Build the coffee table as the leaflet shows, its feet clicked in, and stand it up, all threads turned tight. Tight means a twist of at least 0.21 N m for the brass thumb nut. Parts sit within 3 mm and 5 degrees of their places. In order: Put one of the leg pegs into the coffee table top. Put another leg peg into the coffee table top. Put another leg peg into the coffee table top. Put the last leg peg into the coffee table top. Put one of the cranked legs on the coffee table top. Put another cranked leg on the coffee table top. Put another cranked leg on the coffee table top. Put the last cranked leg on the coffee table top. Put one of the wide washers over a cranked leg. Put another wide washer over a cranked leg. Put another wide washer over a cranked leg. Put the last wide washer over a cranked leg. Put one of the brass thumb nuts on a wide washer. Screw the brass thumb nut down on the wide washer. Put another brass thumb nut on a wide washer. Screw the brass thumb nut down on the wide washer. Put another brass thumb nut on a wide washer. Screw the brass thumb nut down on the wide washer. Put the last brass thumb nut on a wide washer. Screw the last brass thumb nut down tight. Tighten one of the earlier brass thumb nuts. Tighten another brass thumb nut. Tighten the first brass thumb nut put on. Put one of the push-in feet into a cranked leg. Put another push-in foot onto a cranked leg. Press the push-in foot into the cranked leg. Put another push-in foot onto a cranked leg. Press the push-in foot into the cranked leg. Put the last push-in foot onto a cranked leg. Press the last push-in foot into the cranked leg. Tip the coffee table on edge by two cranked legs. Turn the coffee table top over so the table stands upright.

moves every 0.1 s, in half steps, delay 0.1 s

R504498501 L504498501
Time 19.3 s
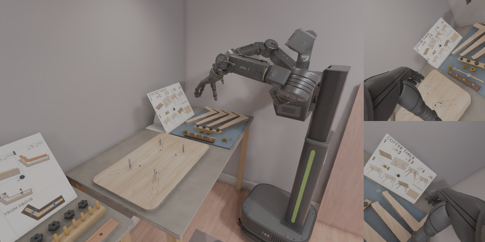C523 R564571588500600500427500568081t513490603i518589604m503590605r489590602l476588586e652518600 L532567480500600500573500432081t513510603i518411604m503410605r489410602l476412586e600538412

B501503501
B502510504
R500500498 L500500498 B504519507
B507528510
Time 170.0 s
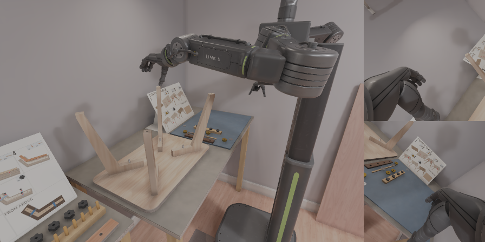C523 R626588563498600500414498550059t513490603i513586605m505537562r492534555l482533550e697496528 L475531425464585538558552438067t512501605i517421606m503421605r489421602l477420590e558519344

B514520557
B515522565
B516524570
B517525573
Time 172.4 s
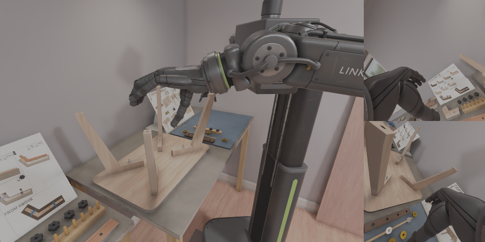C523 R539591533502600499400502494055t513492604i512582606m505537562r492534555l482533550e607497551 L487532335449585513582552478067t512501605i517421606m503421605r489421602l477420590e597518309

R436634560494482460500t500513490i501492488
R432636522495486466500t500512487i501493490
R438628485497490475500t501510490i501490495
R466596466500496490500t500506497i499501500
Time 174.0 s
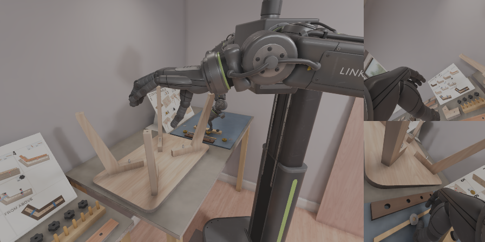C523 R538641530499600500400499495021t514516590i514562591m505537562r492534556l482533550e549530558 L486532335450585513582552478067t512501605i517421606m503421605r489421602l477420590e597518310

hold
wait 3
R494502499
R494502501
hold
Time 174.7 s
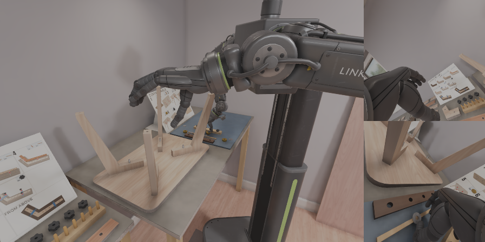C523 R538642530498600500400498496021t514516590i514563591m505537562r492534556l482533550e549531558 L486532335450585513582552478067t512501605i517421606m503421605r489421602l477420590e597518310

hold
R497502497
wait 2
R499508496
R501516496
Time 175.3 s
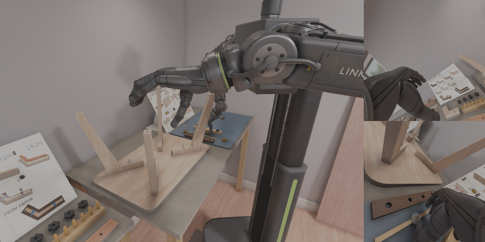C523 R538642531498600500400498496021t514516590i514563591m505537562r492534556l482533550e549531558 L486532335450585513582552478067t512501605i517421606m503421605r489421602l477420590e597518310

R501522496e507516495
R501526496e509518496
R500526498e509518496
R498524498e509516496
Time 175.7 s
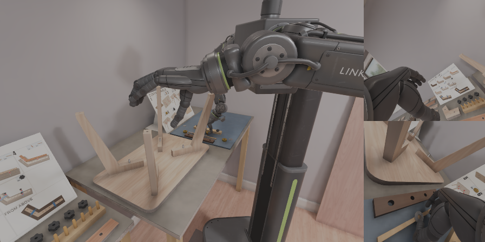C523 R538646530498600500400498496021t514516590i514563591m505537562r492534556l482533550e549535556 L486532335450585513582552478067t512501605i517421606m503421605r489421602l477420590e597518310

R497516497
hold
hold
R498502498
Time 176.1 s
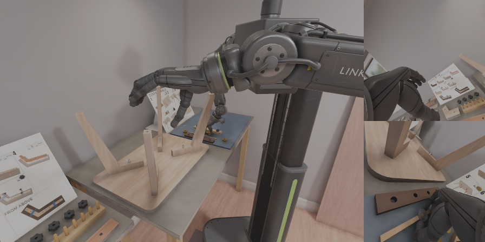C523 R538648530498600500400498496021t514516590i514563591m505537562r492534556l482533550e549537556 L486532335450585513582552478067t512501605i517421606m503421605r489421602l477420590e597518310

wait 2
Rt500505500i500495500
hold
Ri500495500
Rt500502500i500495500
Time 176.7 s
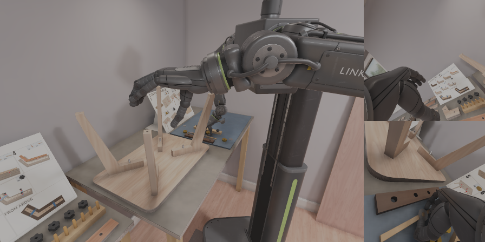C523 R538648530498600500400498496015t514520591i514558592m505537562r492534556l482533550e549537556 L486532335450585513582552478067t512501605i517421606m503421605r489421602l477420590e597518310

Rt500497500i501495500
Ri501495500
Ri501495500
Ri500495500
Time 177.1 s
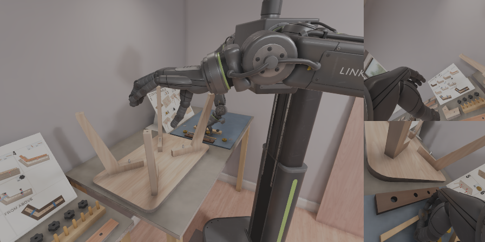C523 R538648530498600500400498496014t514518591i515553592m505536562r492534556l482533550e549537556 L486532335450585513582552478067t512501605i517421606m503421605r489421602l477420590e597518310

Rt500501500i500499500
Rt500504499i500498498m500500499r500500499l500500499
Ri500497498m500500497r500500497l501500498
hold
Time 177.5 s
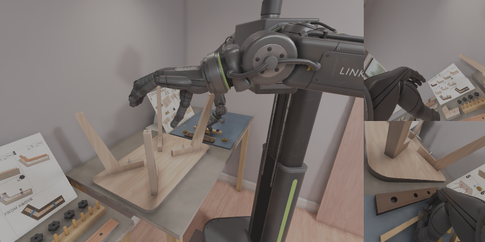C523 R538648530498600500400498495012t513520590i515552592m505537561r492534555l482533549e549537556 L486532335450585513582552478067t512501605i517421606m503421605r489421602l477420590e597518310

Rt501502500m500500497l501500498
Rm500500498r500500498l500500498
Rm500500498
Ri501496498m500500498r500501498
Rt502502499i501495498l500501499
Rm500501498r500501498l500501498
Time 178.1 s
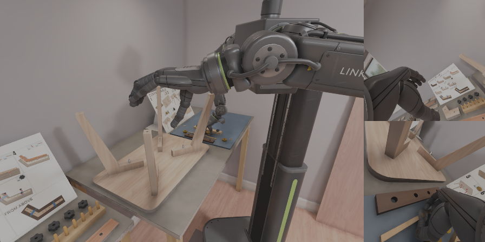C523 R538648530498600500400498495011t513521591i515552592m505537557r492535551l482533546e549537556 L486532335450585513582552478067t512501605i517421606m503421605r489421602l477420590e597518310

R498498498
R498484498m500500498r499501498
R497464497m500500499l500501499e532462521
R487444493t500501499e545442530
R473432490500498500500t499500499i500497499m500500501
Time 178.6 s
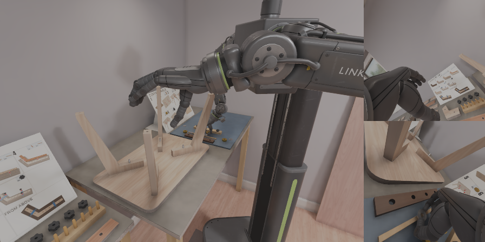C523 R538644530498600500400498496011t515521591i515551592m505537555r491536549l482534544e551534557 L486532335450585513582552478067t512501605i517421606m503421605r489421602l477420590e597518310

R430436481498496498500r500499501l500499501
R390448470497494497500t499501499i501497498
R362456458497492497500t500503499i501496498m500500501
R353458452495490497500r500500501
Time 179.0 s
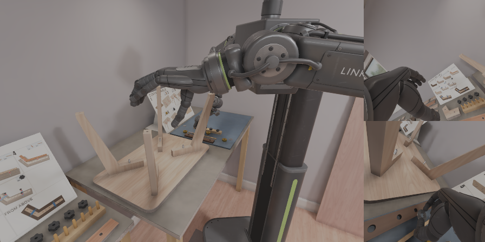C523 R526634527500600499400500493011t514520591i515551592m505537556r491535550l482534545e555525561 L487532335449585513582552478067t512501605i517421606m503421605r489421602l477420590e597518310

R355458444495490497500t499502499m500500501
R358456437497490497500
R365456426497492497500e446498486
R369460416498492498500
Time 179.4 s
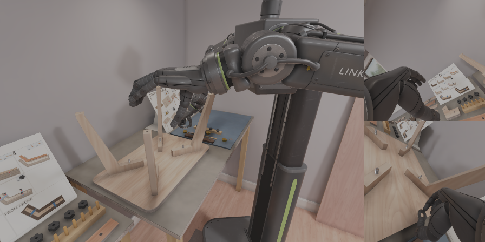C523 R502627518502600497401502487010t514521591i515551592m505537557r491535550l482534545e549524560 L486532335450585513582552478067t512501605i517421606m503421605r489421602l477420590e597518310

R369476414502494500500
R370498419
R375522434505500503500
R390540452507502506500e430534446
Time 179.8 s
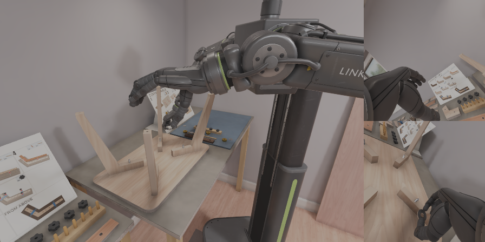C523 R480623504502600498401502484010t514521591i515551592m505537557r491535550l482534545e533527553 L486532335450585513582552478067t512501605i517421606m503421605r489421602l477420590e597518310

R424550471e456534458
R460552485t500503499i501495498l501500500e485528476
R487538495i501494498m500500499r500500499e505518495
Rt499503498i501494497l501501499e513506507
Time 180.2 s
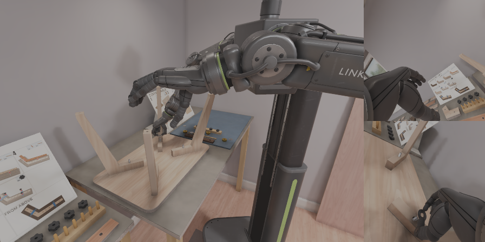C523 R467631500501600500401501485010t515522591i515551592m505537557r491535550l482534545e521534543 L486532335450585513582552478067t512501605i517421606m503421605r489421602l477420590e597518310

Rt499501498i501495497
Rt499501499
Rm500500501r500500501l500500501
Rl500499501
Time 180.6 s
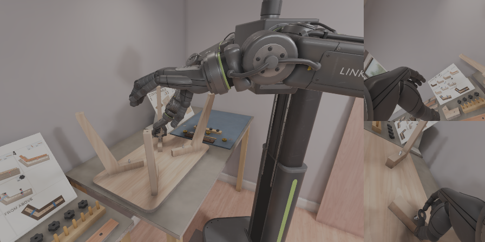C523 R468632500500600500401500485010t514521591i516551592m505537556r491535549l482535545e521535542 L486532335450585513582552478067t512501605i517421606m503421605r489421602l477420590e597518310

Ri500495498
R498504500
R496506501
R496510501
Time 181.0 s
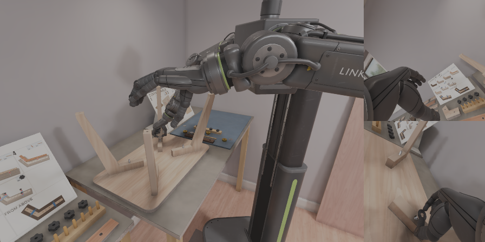C523 R468632500500600500401500485010t514521591i515551593m505537557r491535550l482534546e521535542 L486532335450585513582552478067t512501605i517421606m503421605r489421602l477420590e597518310

R496510501
R496510499
R497510497
R497510497
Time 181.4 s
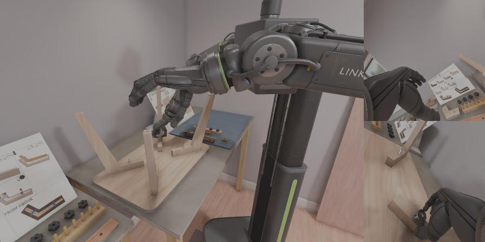C523 R467633500500600500401500485010t514521591i515551593m505537557r491535550l482534546e521536542 L486532335450585513582552478067t512501605i517421606m503421605r489421602l477420590e597518310

R498510498
R498510500
hold
hold
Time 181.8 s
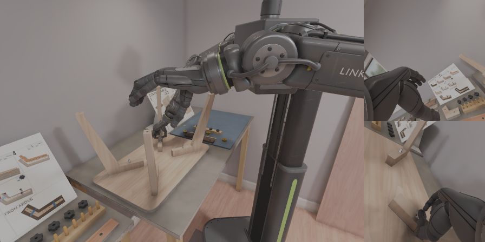C523 R467635500500600500401500485010t514521591i515551593m505537557r491535550l482534546e521537541 L486532335450585513582552478067t512501605i517421606m503421605r489421602l477420590e597518310

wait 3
R497504497
hold
hold
R497510497
R498516498
R498522500
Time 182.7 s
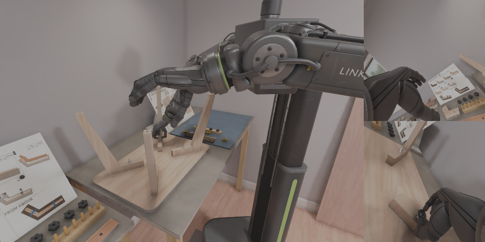C523 R467635500500600500401500485010t514521591i515551593m505537557r491535550l482534546e521538541 L486532335450585513582552478067t512501605i517421606m503421605r489421602l477420590e597518310

R498522500
hold
hold
hold
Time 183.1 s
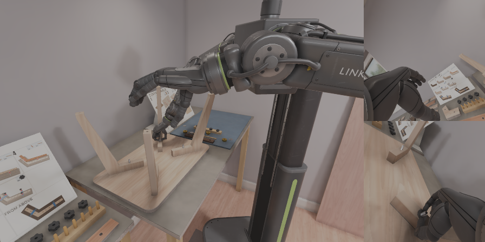C523 R467638500500600500401500485010t514521591i515551592m505537557r491535550l482534546e521540540 L486532335450585513582552478067t512501605i517421606m503421605r489421602l477420590e597518310

Rt499501499i501496498
Ri500499500
Rt500499500i500501500
Ri500502500
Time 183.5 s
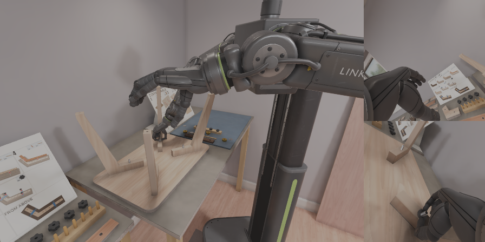C523 R467638500500600500401500485011t514521591i515551592m505537557r491535550l482534546e521540540 L486532335450585513582552478067t512501605i517421606m503421605r489421602l477420590e597518310

Rt500497500i500502500
R497504497t500497500i500503500
Rt500494500i499508500m500500501r500500501l500500501
Rt499494499i498511499m500500503r500499502l500499502
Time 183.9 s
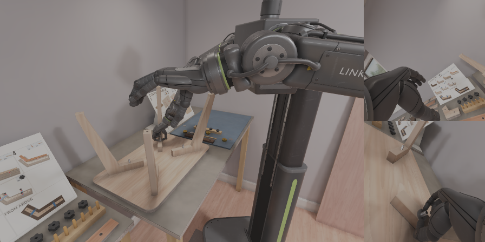C523 R467638500500600500401500485015t514518591i515554592m505537557r491535551l482534546e521540540 L486532335450585513582552478067t512501605i517421606m503421605r489421602l477420590e597518310

Rt499498499i498508499m500499504r500499503l500499503
Rt499501500m500500504l501500503
R498500498t500502500m500500503r500500502
R498484498r500500502
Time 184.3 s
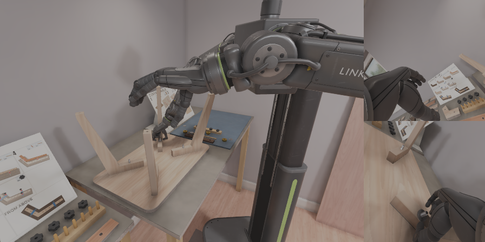C523 R467638500500600500401500485022t513515591i513563591m505537561r492534554l482533549e521540540 L486532335450585513582552478067t512501605i517421606m503421605r489421602l477420590e597518310

R498464500i500499500l500500501
R504440501501502496500
R520428504504502491500e519432545
R558436515511502476500e519422545
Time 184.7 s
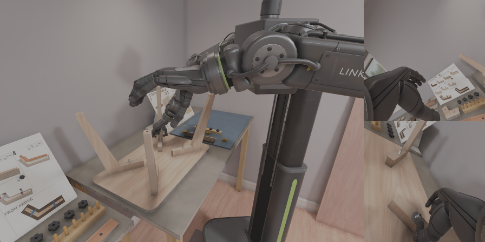C523 R468631500501600501401501486021t513516590i514563591m505537562r492534555l482533550e521536542 L486532335450585513582552478067t512501605i517421606m503421605r489421602l477420590e597518310

R596454529521502460500e527428545
R618474550528502447500e541444546
R617490574528502445500e559466548
R586508604521504458500e571476548
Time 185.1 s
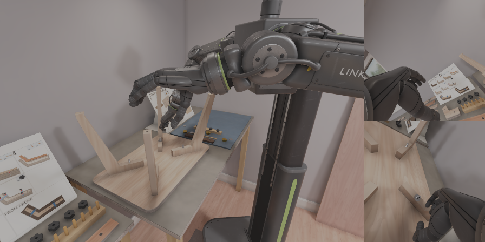C523 R484623507522597512404524489021t513516590i514562591m505537562r492534555l482533550e524525548 L486532335450585513582552478067t512501605i517421606m503421605r489421602l477420590e597518310

R552522630513504476500
R525532649503506497500
R516538655495506513500
R520538656490506527500
